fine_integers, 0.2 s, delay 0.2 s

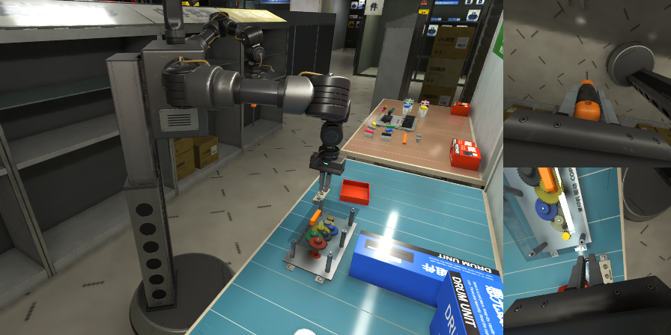R 528 -248 113, 0 0 -100, -75 67 0, 8. L 400 379 291, 0 0 -100, -69 -72 0, 33. Base. Camera 83 -1112 661, 18 87 -45, 98 -20 2
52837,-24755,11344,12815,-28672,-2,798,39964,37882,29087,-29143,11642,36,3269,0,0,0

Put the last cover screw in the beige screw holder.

57928,-15770,11668,12815,-28676,24,0,40005,37941,29072,-29152,11647,37,127,0,0,3
